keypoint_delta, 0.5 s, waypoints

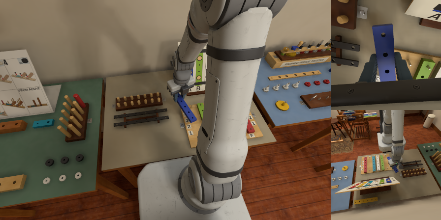R 65 607 473, 0 100 1, 90 -1 44, 29. Base. Camera 675, 0 83 55, 100 0 0

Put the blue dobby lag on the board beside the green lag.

R567516445507499514492500485
